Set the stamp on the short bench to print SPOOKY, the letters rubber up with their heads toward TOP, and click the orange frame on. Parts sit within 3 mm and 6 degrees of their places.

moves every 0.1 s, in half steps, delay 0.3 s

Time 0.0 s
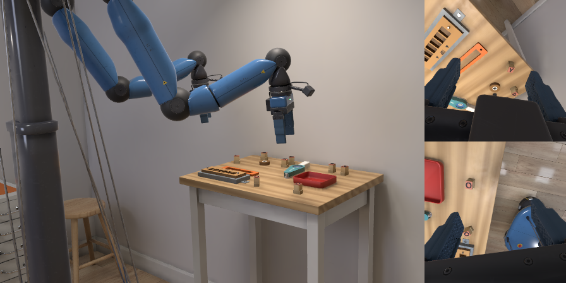C511 R550568614509600504462507408094e470537603 L489568729511599504510495599094e410532700

hold
B502497501
B506491504
B512482508
B518473511
B523465514
B528459517
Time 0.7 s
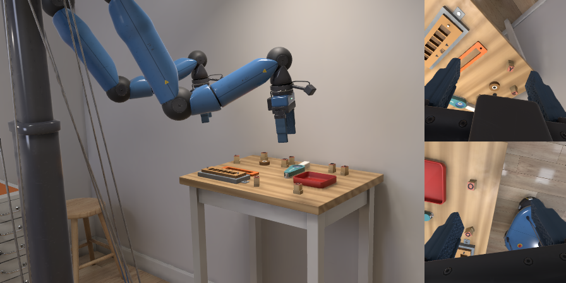C511 R553567615509599504464507407094e475537603 L491567729512599504508495600094e414532699

R505504498 B531455519
B532453520
B532453520
B531454519
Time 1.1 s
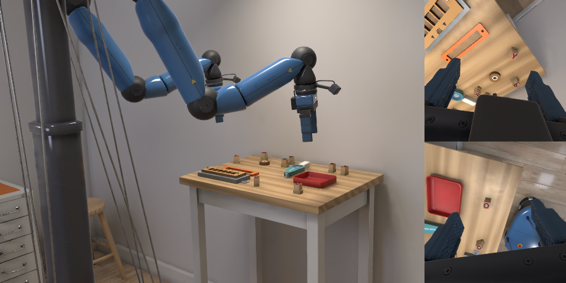C511 R572568617509600504468507406094e490537602 L505568728511599505504495600094e425532695

B529458518
B526462516
B522468513
B516475510
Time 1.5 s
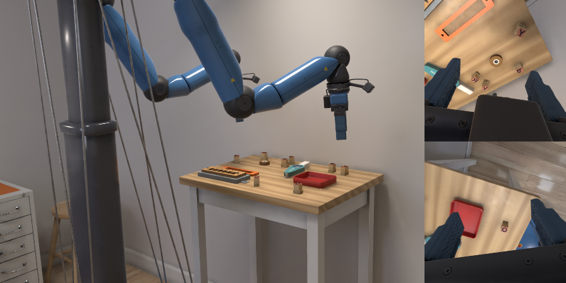C511 R596568621508600505473507404094e515537601 L523568728511599505498495600094e446532690

B510484507
B505494503
hold
hold
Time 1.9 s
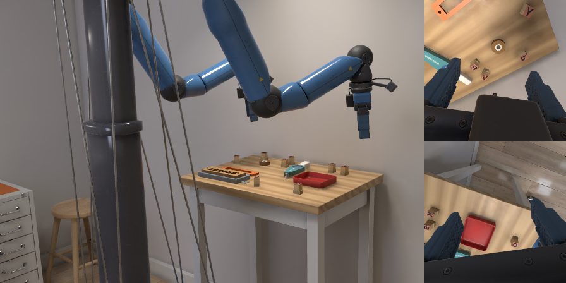C511 R613568624508600505477507403094e535537601 L535568728510599506494495600094e461532687

hold
hold
hold
hold
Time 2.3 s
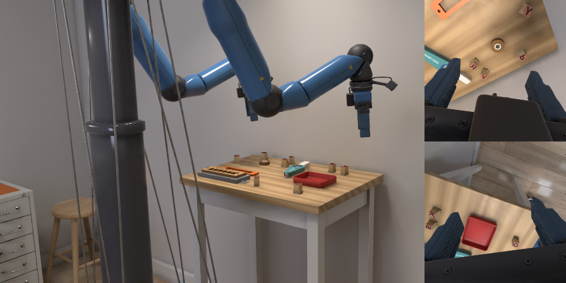C511 R612567625508600505477507403094e535537602 L534568729511599506494495600094e461532688

hold
hold
hold
hold
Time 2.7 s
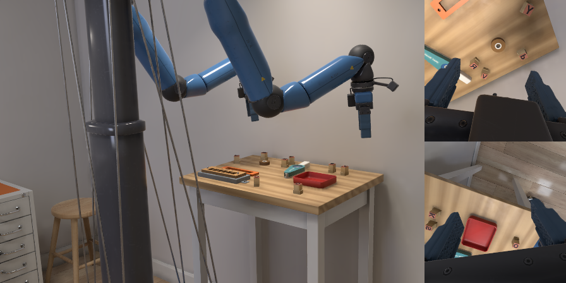C511 R613568624508600505477507403094e535537602 L535568728510599506494495600094e461532688

R500508500e500508500 L501508498e500508500
R501524498e500522500 L501522498e500522500
R501538498e500536500 L500536500e500536500
R500546500e498542499 L499548502e498542499
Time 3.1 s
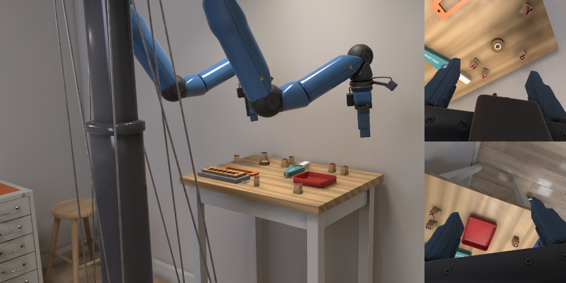C511 R612568625508600505477507403094e535537602 L534568729511599506494495600094e461532688

R499548502e498542499 L499550502e498542499
R499544502e498540499 L500544500e498540499
R500538500e500540500 L500536500e500540500
R501538498e500540500 L501536498e500540500
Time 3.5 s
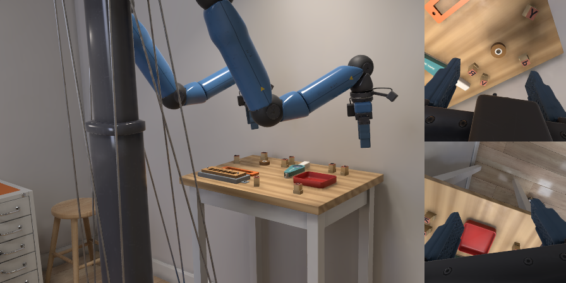C511 R612578625508600505477507403094e535546601 L534579729510599506494495600094e461541687

R501538498e500540500 L500538500e500540500
R500534500e502540501 L500536500e500540500
R499522502e503536502 L500524500e502536501
hold
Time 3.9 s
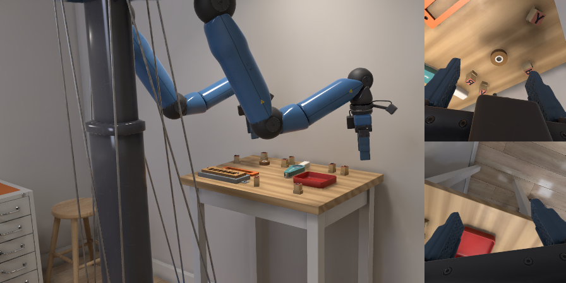C511 R612587625508600505477507403094e535555602 L535587729510599506494495600094e461550687

R498500499
hold
hold
hold
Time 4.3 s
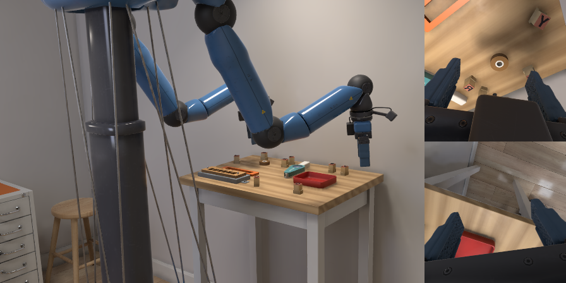C511 R612590625508600505477507403094e535559602 L535590729510599506494495600094e461554688

L496500502508512495460
L493498507515526491460
L488496511524540489460
L486496515532552487500
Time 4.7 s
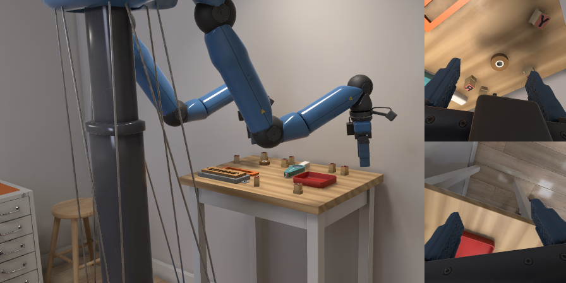C511 R612590625508600505477507403094e535559602 L535590729511599506495494600094e461554688

L483498515537560490460
L480500516540564497464
L479506515538566507500
L476510516536564518500
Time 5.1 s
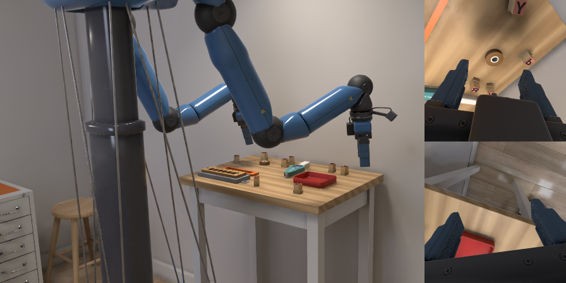C511 R612590625508600505477507403094e535559602 L531589732526594522533470590058e450560682

L474514515535564527500
L473520513533564535500
L471526512531562541500
L472526515529560544500
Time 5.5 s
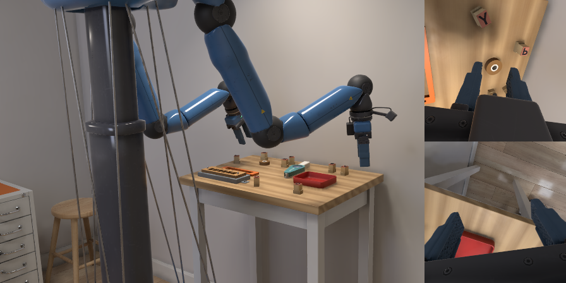C511 R612590625508600505477507403094e535559602 L526591735529589534574456551037e443563678

L473528513525556547500
L474528512522550544500
L480522509517538537500
L487514506512526526500
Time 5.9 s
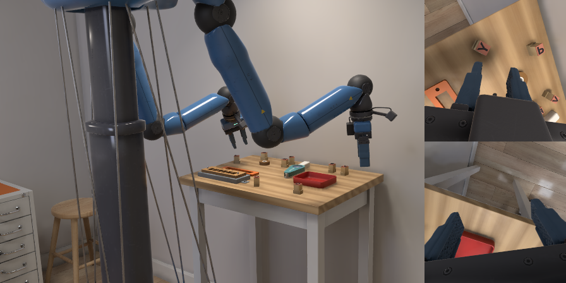C511 R612590625508600505477507403094e535559602 L520597738517589542598479503037e442564676

L493506503506514513500
hold
hold
L502512508
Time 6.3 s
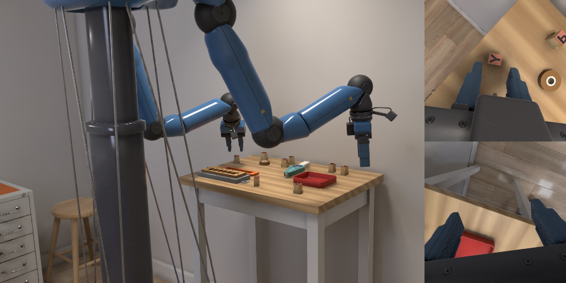C511 R612590625508600505477507403094e535559602 L517601740509587548598500481037e442564676

L504526517499498497500
L503532518
L504532517500498500500
L503526514
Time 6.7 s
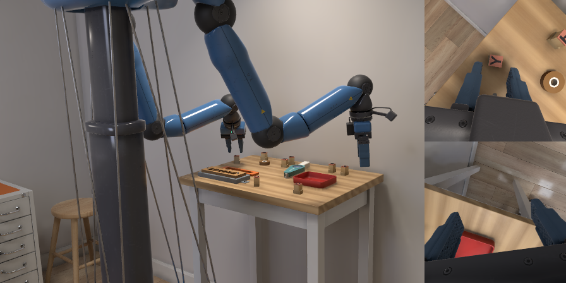C511 R612590625508600505477507403094e535559602 L517603741509587548598500481037e442564676

L501520513
L500512507
hold
hold
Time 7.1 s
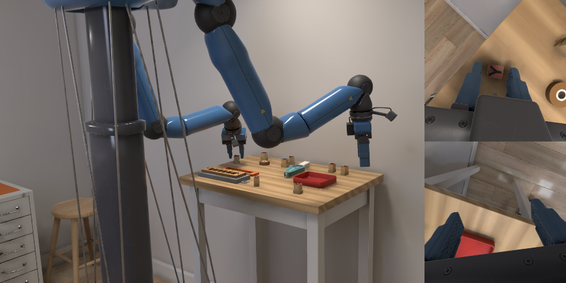C511 R612590625508600505477507403094e535559602 L518610745509587548598500482037e443563678

L500498500500500500463
L500500500
hold
hold
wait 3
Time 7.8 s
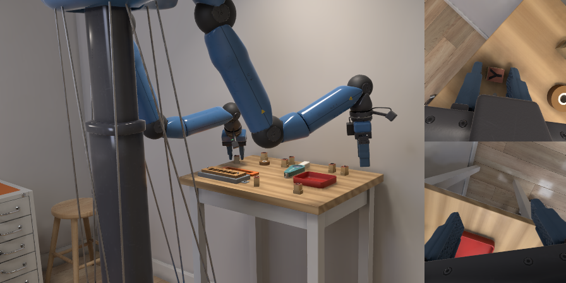C511 R612590625508600505477507403094e535559602 L518611745509587548598500482037e443563678

hold
hold
hold
hold
hold
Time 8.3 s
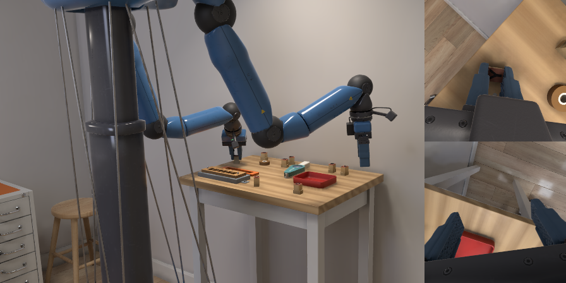C511 R612590625508600505477507403094e535559602 L518611745509587548598500482020e443563678

L500478500
L499454497500504500500
L494438487498518499500
L485436474497536501500
L480450461500554500500
L474470451500570500500
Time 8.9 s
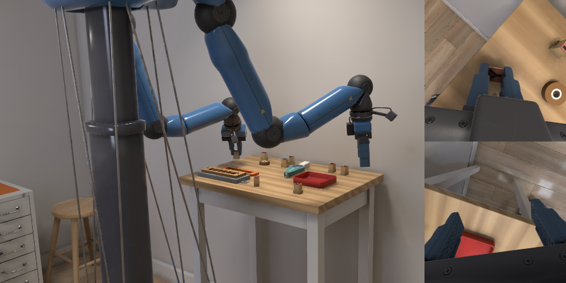C511 R612590625508600505477507403094e535559602 L518602744512588547597499476020e442563677

L470482446503576499500
L469488445506578502500
L468492442510578504500
L466494441512578503500
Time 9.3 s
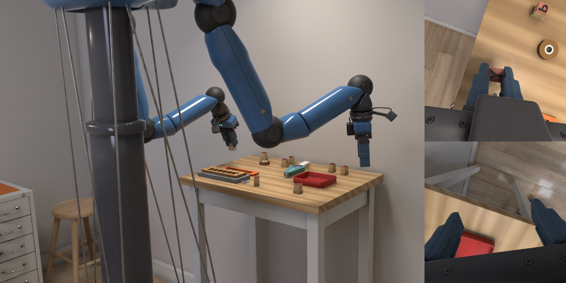C511 R612590625508600505477507403094e535559602 L513594735530588538579499439020e433566673

L466498441512576503500
L466500441511576502500
L466502441506578502500
L465506440503576502500
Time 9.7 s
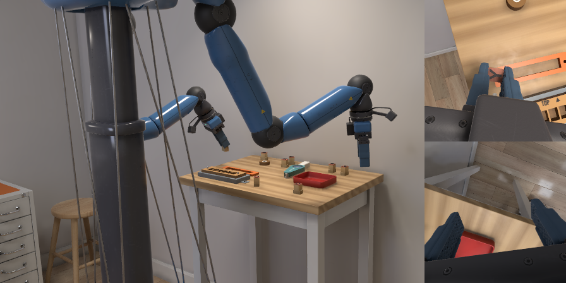C511 R612590625508600505477507403094e535559602 L506593723546586522531507405020e420567664

L464512442497574501500
L465514443491574499500
L469520448489568495500
L474528455489556491500
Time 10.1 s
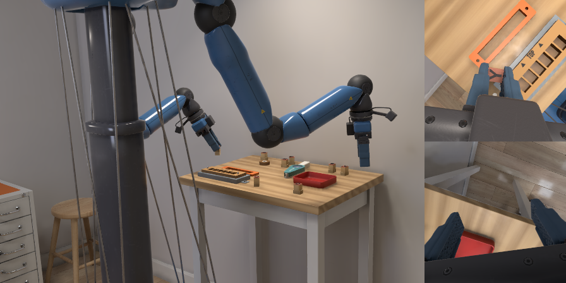C511 R612590625508600505477507403094e535559602 L497594708551586492468511406020e413566657

L485534472492534490500
L495536485495514492500
L499524494
hold
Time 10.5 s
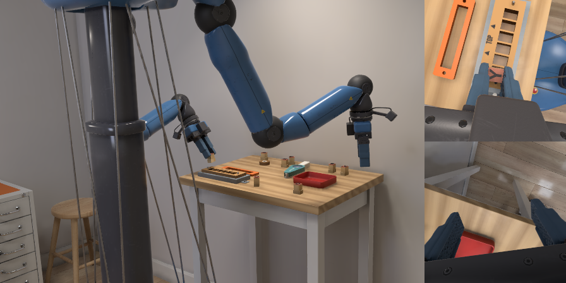C511 R612590625508600505477507403094e535559602 L492599699547582467434508425020e414566657

hold
hold
L500502500
L501504498502498501500
L501506498503498502500
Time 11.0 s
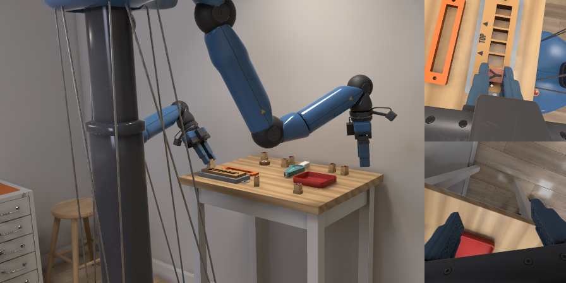C511 R612590625508600505477507403094e535559602 L491603698548580465432508427020e414566656

L498504499502500504500
L497504501500500507500
L502506501503500514500
L504508500503500518500
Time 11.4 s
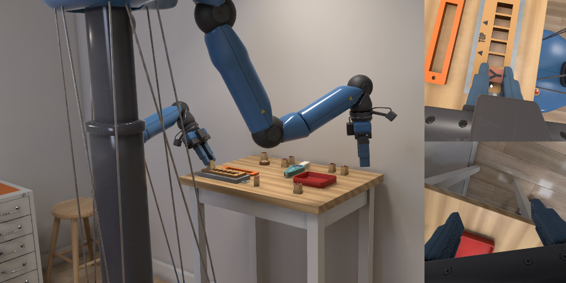C511 R612590625508600505477507403094e535559602 L491604697547582466433508427020e413566656

L504508500501500517500
L504508500501500510500
L501508498501500506500
L500506500
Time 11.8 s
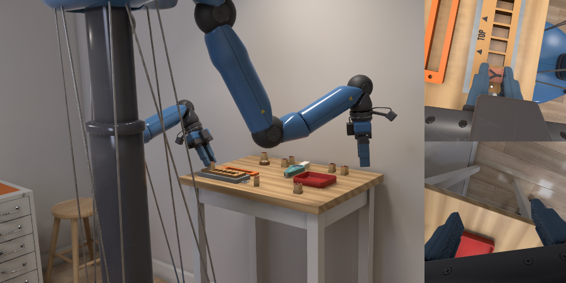C511 R612590625508600505477507403094e535559602 L492605698537587468432502427020e416566660

L500504500
hold
hold
L500500500500500500517
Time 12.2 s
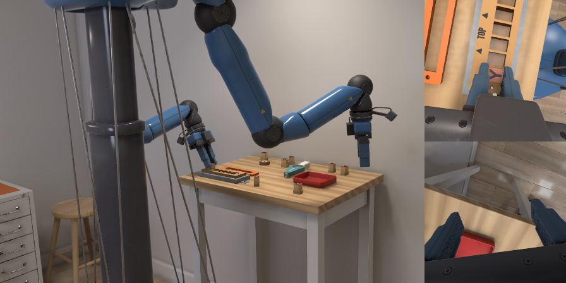C511 R612590625508600505477507403094e535559602 L492607698535588468432500427020e416566660

hold
hold
hold
R502500501500500500460 L500498500
R503500518508506495460 L500484500
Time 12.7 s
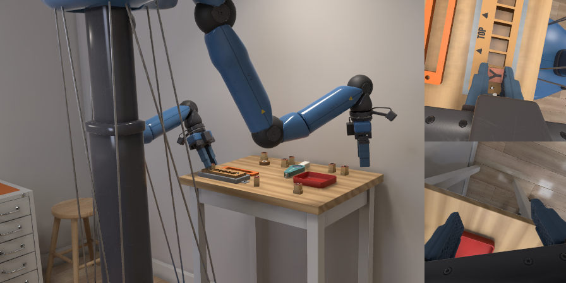C511 R612590625508600505477507403094e535559602 L492607697535588468432500427035e416566660

R506498539516512489460 L499466502501500498500
R509500565525520487460 L489454517514496492500
R512500590534526488467 L477450537531492484500
R509506605536530499500 L460458560549488482500
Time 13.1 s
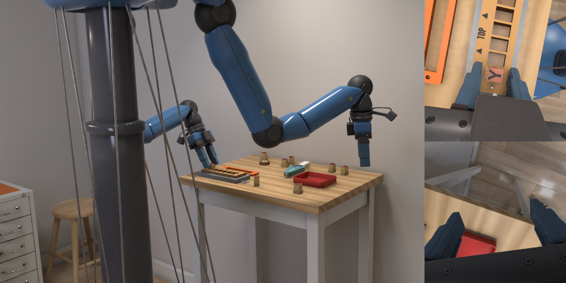C511 R613590627511599509474511404077e534560602 L492605698535588468432500427037e416566660

R506510610534530514500 L445470576561484486500
R506518610523528531500 L439480582564484500500
R504526606511528542500 L438486579561486512500
R502528594500524545500 L452492562545488514500
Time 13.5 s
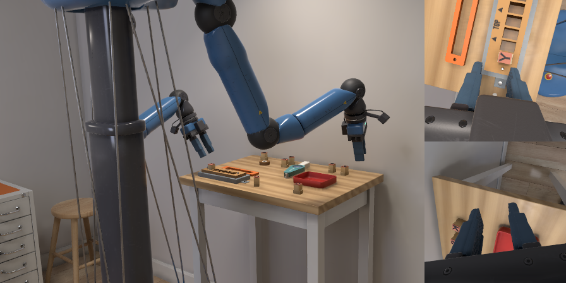C511 R615591645519595526459531414037e532560604 L488596705545589490437523426037e411565653

R501526581491520544500 L466498543529490514500
R499522566485516538500 L479500527519494512500
R498516548486512529500
R498510529490508520500 L496500502
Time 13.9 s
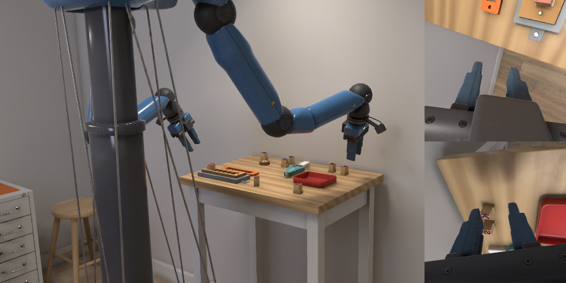C511 R616597669495595532432521429037e550548617 L474592722539586534443551436037e402562642

R497502512
hold
hold
hold
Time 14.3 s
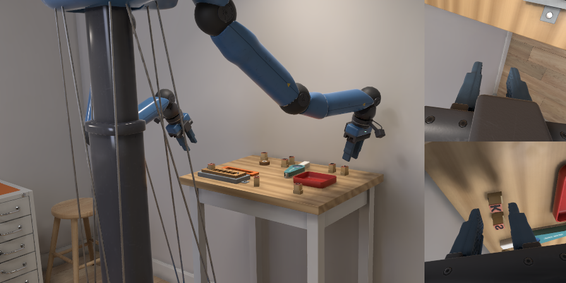C511 R616600678479595525425501434037e559537625 L472592725535585539442553438037e402562642

hold
R498516503
R495532508
R494536510500502500500
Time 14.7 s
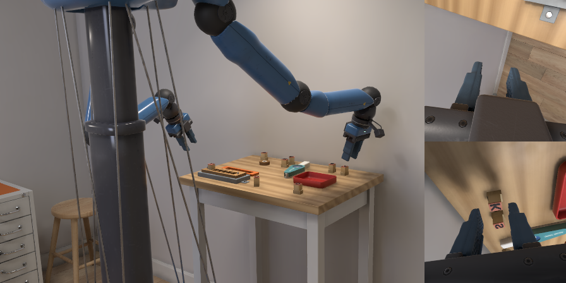C511 R615600679479594525425500434037e559537625 L472592725535585540442553438037e402562642

R494534510
R493530507
R494524506
R496512502
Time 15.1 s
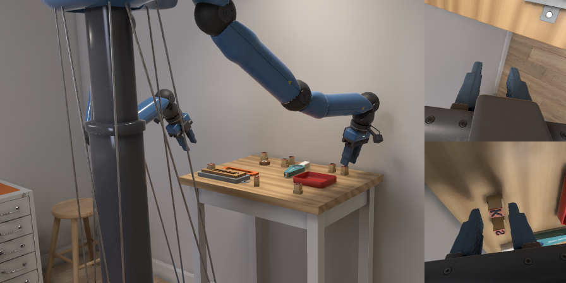C511 R614607680479594525424500435037e559536627 L472592725535585540442553438037e402562642

hold
R500500500498500499463
hold
L500500500
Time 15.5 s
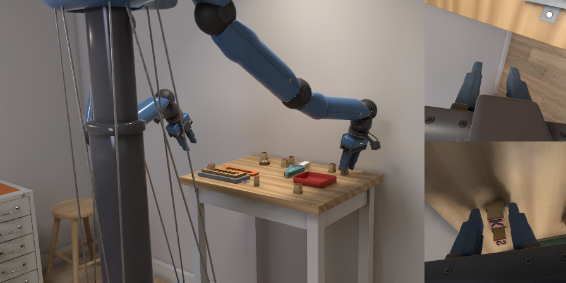C511 R613611681479594525424500435037e559535627 L472592725535585540442553438037e402562642

R500500500
hold
hold
hold
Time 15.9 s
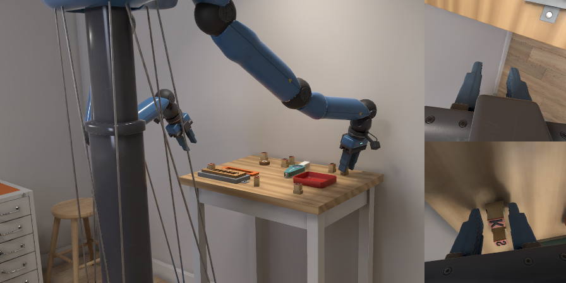C511 R613611681479595524424500435036e559535627 L472592725535585540442553438037e402562642

hold
R500478500
R497458501
R482444503504500498500
R461440506509500496500
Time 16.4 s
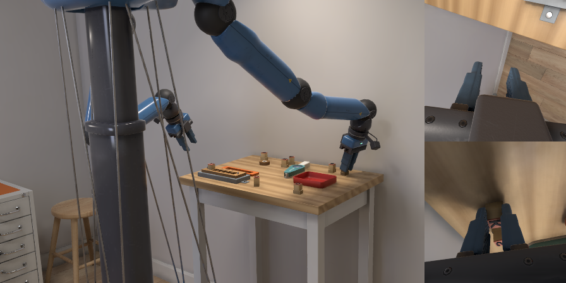C511 R613611681479595524424500435020e559536627 L472592725535585540442553438037e402562642

R435454509513500494500
R415472511515500491500
R401482511516500489500
R390484513517498492500
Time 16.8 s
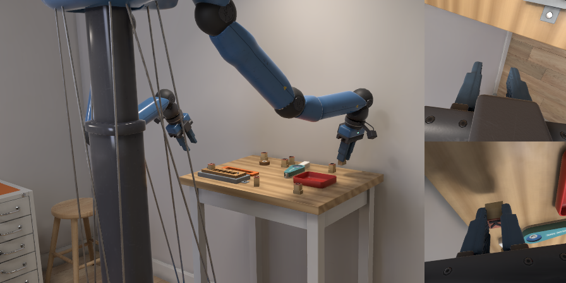C511 R608599682482594529424505435020e548547622 L472592725535585539442553438037e402562642

R384486515516498493500
R383490514512498496500
R383494514508498498500
R382496511506496499500
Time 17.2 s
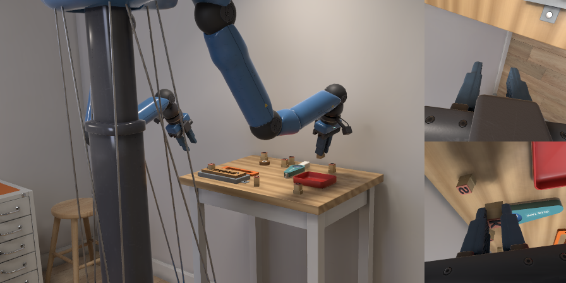C511 R589595685489592538425517436020e532557616 L472592725535585540442553438037e402562642

R382496511502496501500
R382498511500496504500
R380500510498494506500
R380502510498494506500
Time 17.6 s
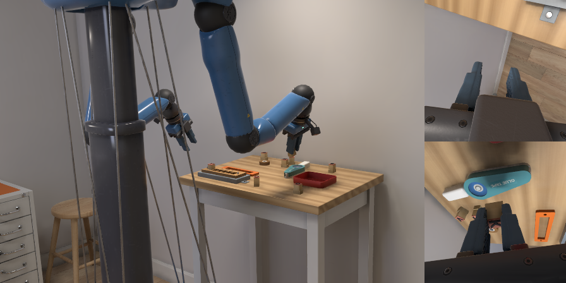C511 R563593687491589544427524436020e515564607 L472592725535585540442553438037e402562642

R380506510496494507500
R381508508495494508500
R380510507491492511500
R380512507490492512500
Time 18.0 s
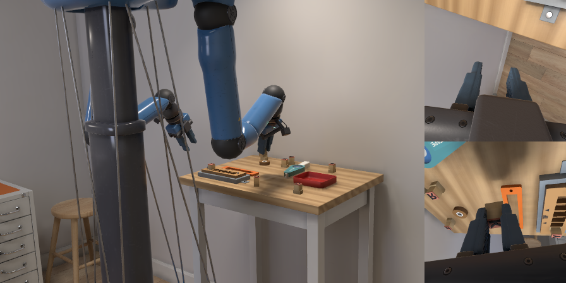C511 R534593690487590542429521433020e504566599 L472592725535585540442553438037e402562642

R391518507493494512500
R408526508495494511500
R436534504499496509500
R469536504504498505500
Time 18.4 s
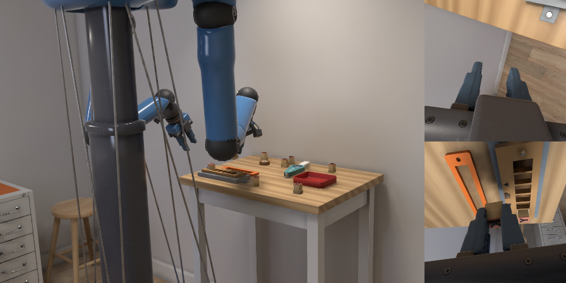C511 R508595692479591536431512429020e501567597 L472592725535585540442553438037e402562642

R491526504
hold
R500504500
hold
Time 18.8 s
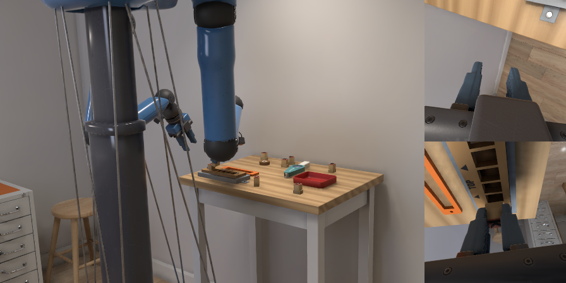C511 R496602693473590535432509427020e501567595 L472592725535585540442553438037e402562642

hold
R501502498
R503506499
R503510499498502499500
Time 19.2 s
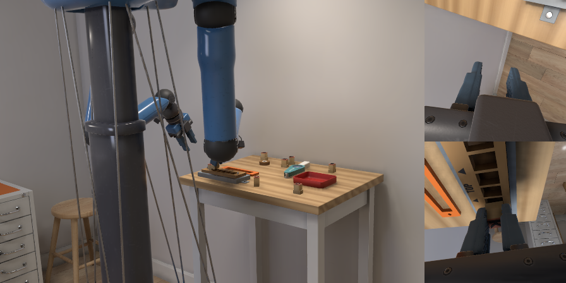C511 R496603693473590536432509427020e500567595 L472592725535585540442553438037e402562642

R501508498497502498500
R499504497497500498500
R500504500489500498500
R499506502482500495500
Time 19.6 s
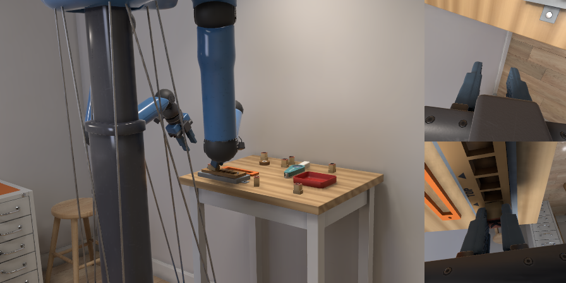C511 R497605693474590535432508428020e500567594 L472592725535585540442553438037e402562642

R500508504482500495500
R500508504487500499500
R501508503491500499500
R500508500
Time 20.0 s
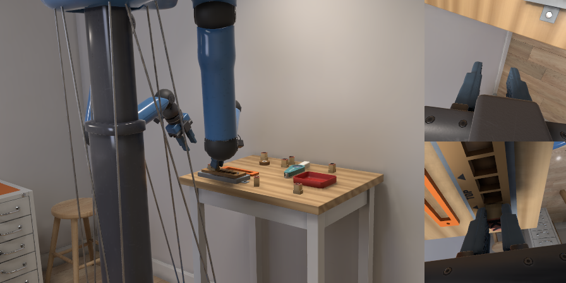C511 R497606693477594525432502427020e501566601 L472592725535585540442553438037e402562642

R500504500
hold
hold
R500500500500500500517
